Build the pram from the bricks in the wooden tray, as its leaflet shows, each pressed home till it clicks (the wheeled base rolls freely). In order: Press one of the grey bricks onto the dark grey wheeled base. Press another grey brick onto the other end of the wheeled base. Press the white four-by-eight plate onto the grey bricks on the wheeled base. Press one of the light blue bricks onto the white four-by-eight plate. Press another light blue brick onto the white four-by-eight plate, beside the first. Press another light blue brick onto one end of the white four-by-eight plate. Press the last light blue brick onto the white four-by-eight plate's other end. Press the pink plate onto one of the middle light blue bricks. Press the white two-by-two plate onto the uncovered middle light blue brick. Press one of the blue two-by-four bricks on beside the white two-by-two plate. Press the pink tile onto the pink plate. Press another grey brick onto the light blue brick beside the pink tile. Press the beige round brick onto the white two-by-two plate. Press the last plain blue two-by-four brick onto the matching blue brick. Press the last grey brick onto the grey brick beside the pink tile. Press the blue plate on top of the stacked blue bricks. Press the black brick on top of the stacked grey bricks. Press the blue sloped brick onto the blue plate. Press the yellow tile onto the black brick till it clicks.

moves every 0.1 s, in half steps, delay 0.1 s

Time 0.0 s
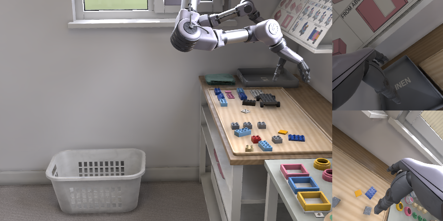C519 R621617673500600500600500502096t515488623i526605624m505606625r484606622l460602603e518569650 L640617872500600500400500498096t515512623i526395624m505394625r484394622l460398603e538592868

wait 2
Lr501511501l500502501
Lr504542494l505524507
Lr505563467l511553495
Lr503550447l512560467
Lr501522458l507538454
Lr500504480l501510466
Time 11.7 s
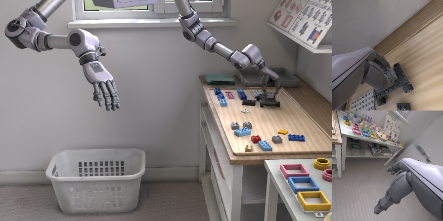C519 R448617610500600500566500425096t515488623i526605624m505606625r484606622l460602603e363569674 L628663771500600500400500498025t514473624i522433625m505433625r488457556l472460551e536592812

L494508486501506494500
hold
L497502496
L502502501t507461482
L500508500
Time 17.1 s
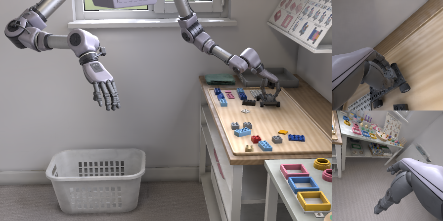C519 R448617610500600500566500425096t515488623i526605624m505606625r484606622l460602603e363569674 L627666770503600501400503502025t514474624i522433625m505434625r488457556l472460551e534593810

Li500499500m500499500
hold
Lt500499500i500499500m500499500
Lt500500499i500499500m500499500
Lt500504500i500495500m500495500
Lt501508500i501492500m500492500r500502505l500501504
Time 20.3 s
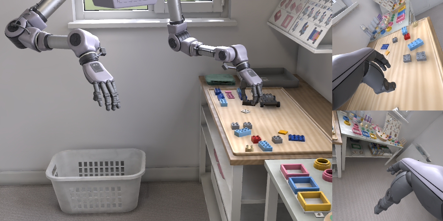C519 R448617610500600500566500425096t515488623i526605624m505606625r484606622l460602603e363569674 L592656722501600500445501583044t515483624i523424625m505423626r489460566l473462559e518601796

L452512435501538503500
L452514435501538503500
L452518435499538502500
L453526438500536500500
L463528450500530500500
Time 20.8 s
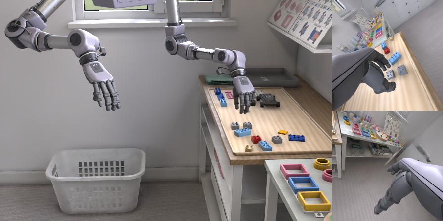C519 R448617610500600500566500425096t515488623i526605624m505606625r484606622l460602603e363569674 L579660705500600500477500597044t515483624i523424625m505423626r489460566l473462559e514602781

L475530465500520500500
L488524483500510500500
hold
L498502499
hold
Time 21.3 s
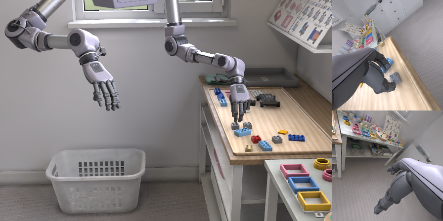C519 R448617610500600500566500425096t515488623i526605624m505606625r484606622l460602603e363569674 L574666698500600500490500599044t515483624i523424625m505423626r489460566l473462559e513602773

hold
hold
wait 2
L501510503502506501500
L501522503502510501500
L502530501
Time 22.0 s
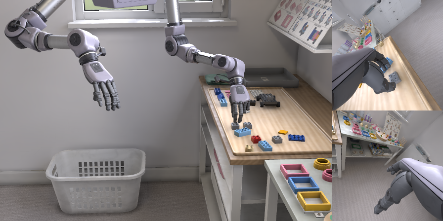C519 R448617610500600500566500425096t515488623i526605624m505606625r484606622l460602603e363569674 L574667698500600501493499600044t515483624i523424625m505423626r489460566l473462559e514602773

L500532500
L498526499
L500518500
L500510500
hold
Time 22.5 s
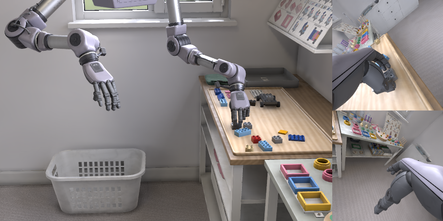C519 R448617610500600500566500425096t515488623i526605624m505606625r484606622l460602603e363569674 L574674698500600501494499600044t515483624i523424625m505423626r489460566l473462559e516602771

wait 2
Lt500497500i500503500m500505499
Lt500495500i500505500m500506499
Lm500506500
Lt500496500i500505500m500505500
Lt500497500i500505500m500505500
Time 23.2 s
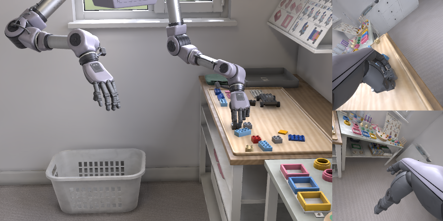C519 R448617610500600500566500425096t515488623i526605624m505606625r484606622l460602603e363569674 L574674698500600501494499600036t515479624i523428625m505429625r489460566l473462559e516602771

Lt500497500i500505500m500505500
Lt500497500i500505500m500505500
Lt500501500i500505500m500499500
L500500500500502500500t501486497i500506498m500506497r500500499l500500499
Lt503470490i499513495m500513494r500500497l500500498
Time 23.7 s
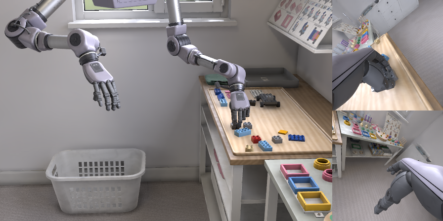C519 R448617610500600500566500425096t515488623i526605624m505606625r484606622l460602603e363569674 L574674698500600501494499600029t515478624i522434626m505434626r489460566l473462559e516602771

Lt505458482i499518493m500519491l500500497
Lt504461483i498519493r500500497
L501490503500498500500t504461483i498520492m500520491r500500497l500500498
L504468506500496500500l500500498
L513450522500490500500i498521493r500500497l500500498
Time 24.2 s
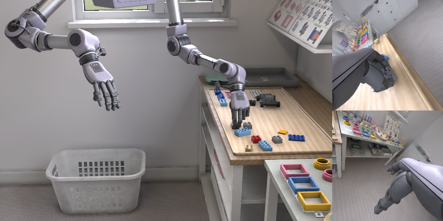C519 R448617610500600500566500425096t515488623i526605624m505606625r484606622l460602603e363569674 L574673699500600501494499600025t515474624i522434625m505434625r489460561l473462556e516602771

L527440543500480500500
L536444561500470500500t506461483i498520493r500499497l500499498
L542454568499466502500
L544464572499464502500
L546474573500464500500r500499499l500499498
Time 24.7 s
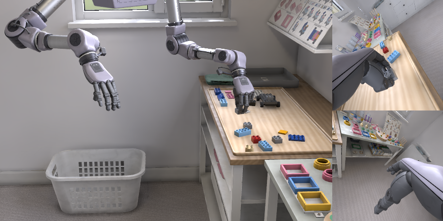C519 R448617610500600500566500425096t515488623i526605624m505606625r484606622l460602603e363569674 L581659711500600500474500597025t515474624i522434625m505434625r488459557l473462553e515602785

L544480572500464500500
L546484573500464500500
L545486574501464498500r500498499l500499499
L543490574501464498500
L544494572500464500500
